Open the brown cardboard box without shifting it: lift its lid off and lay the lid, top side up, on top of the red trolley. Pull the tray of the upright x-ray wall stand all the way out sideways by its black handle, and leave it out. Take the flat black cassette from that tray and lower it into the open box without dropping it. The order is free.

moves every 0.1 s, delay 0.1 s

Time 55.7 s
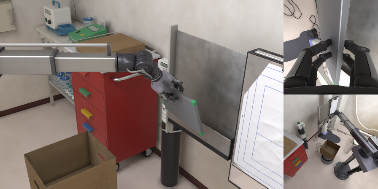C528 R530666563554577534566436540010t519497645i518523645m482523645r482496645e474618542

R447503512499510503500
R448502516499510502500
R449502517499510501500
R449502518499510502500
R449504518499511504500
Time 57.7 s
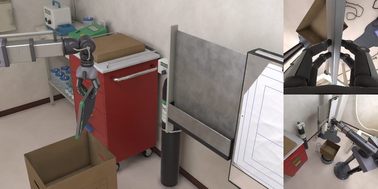C528 R430679594491600501599509487009t519497645i518522645m482522644r482496645e413618586

R475499508501503504500
R487499504
R496500502500500501500
hold
hold
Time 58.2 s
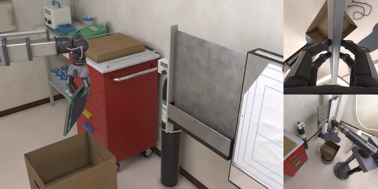C528 R420679598486599502598514484009t519497645i518522644m482522644r482496645e405618588

hold
R500503499e502506499
R500509499t499522486i500474489m500476490r500528481e502512499
R500516500e501517500
R500522500e500520500
R500526500e500522500
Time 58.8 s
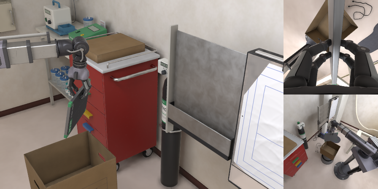C528 R421682598486599502598515484009t519497645i518522644m482522644r482496645e406621588

R500527500e500523500
R500525500500500501500e501522500
R500526500e501522500
R500527500e500523500
R500526500e499522499
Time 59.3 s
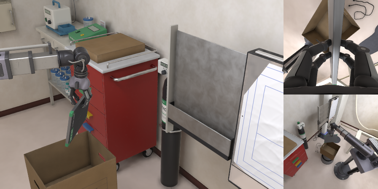C528 R421695598486599502598515484009t518497645i518522644m482522644r482496645e406634588

R500526499e500522499
R500526499e499522499
R499526500e499522500
R499526500e499522500
R500524500e500522500
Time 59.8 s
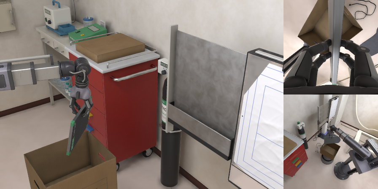C528 R421707598486599502598515484009t518497645i518522644m482522644r482496645e406647588

R500521500e502522500
R500514500e502516500
Re500507500
hold
hold
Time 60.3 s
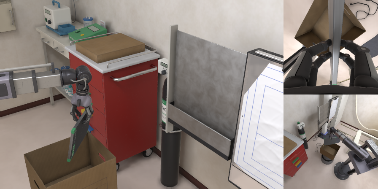C528 R420716598485599502597515484009t518497645i518522644m482522644r482497645e406655588

hold
hold
R500501500
R500504500e501506500
R500508500e501510500
R500512500e501514499
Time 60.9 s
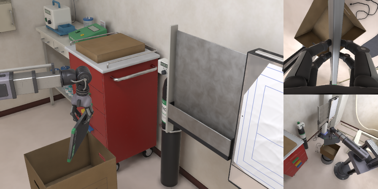C528 R421717598485599502597515484009t518497645i518522644m482522644r482497645e406656588

R500516500e500517500
R500521500e500520500
R500525500e499522500
R500526500t500522485i500474490m500476491e499522500
R500527499e499522499
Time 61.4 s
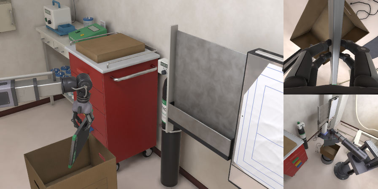C528 R421727598485599502598515484009t518497645i518522644m482522644r482497645e406665588

R500525499e499522499
R500526500e499522500
R500527500e499522500
R500527500e499522500
R500526500e499522500
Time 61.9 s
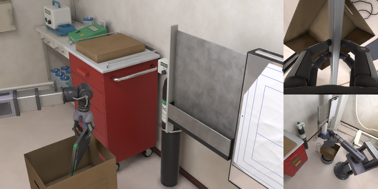C528 R421740598486599502598514484009t519497645i518522644m482522644r482496645e406678588

R499527500e500522500
R499527500e499522500
R500526500e500522500
R500527500e500522500
R500526500e500522500
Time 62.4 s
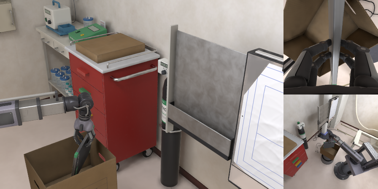C528 R421752598486599502598515484009t519497645i518522644m482522644r482497645e405690588

R500526500e500522500
R500526500e500522500
R500526500e500522499
R500526500e500522499
R500527500e500522499
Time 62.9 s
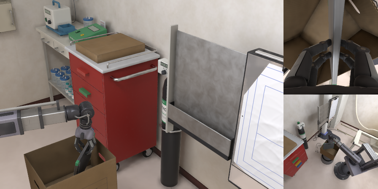C528 R420765598486599502598515484009t519497645i518522644m482522644r482497645e406703588

R500527499e499523499
R500527499e500522499
R500526500e500522500
R500526500e500522500
R500525500e500522500
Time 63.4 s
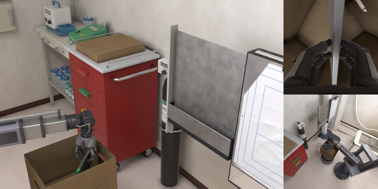C528 R421777598486599502598515484009t519497645i518522644m482522644r482497645e406715588

R500524500e500522500
R500521500e501522500
R500516500e501519500
R500510500t500523485i500475490m500477492r500528480e501513500
R500505500e501508500
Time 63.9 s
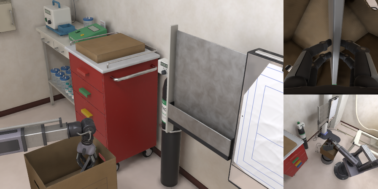C528 R421788598485599502597515484009t519497645i518522644m482522644r482497645e406727588

Re500504500
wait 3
R500500500
hold
R500501500e501504499
R500503500e501505499
R500504500e501506499
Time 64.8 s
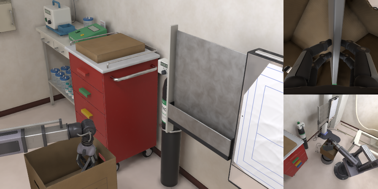C528 R421789598485599502597515484009t519498645i518523644m482522645r482497645e406728588

R500503500e501506500
R500503500e500506500
R500504500e500506500
R500504500e500507499
R500498500
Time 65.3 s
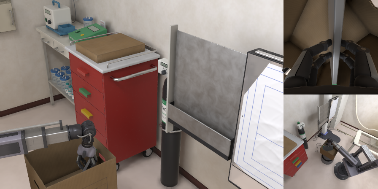C528 R421791598485599502598515484009t519498645i518523644m482522644r482497645e406730588

hold
Rt500522485i500473490m500475491r500527482
hold
hold
Rt500521486i500474491m500476491r500526483
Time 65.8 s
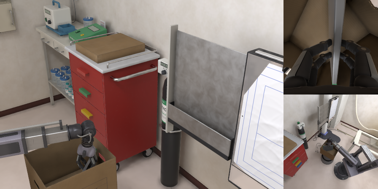C528 R421791598485599502598515484009t519498645i518523644m482522645r482497645e406730588

R502501499t500511494i500487497m500488497r500513493
R503501499t500499500i500499500m500499500r500500499
R504501499i500501500m500501500r500499500
R504500500t500498500i500501500m500501500r500499500
R504500500t500499500i500501500m500502500r500499500
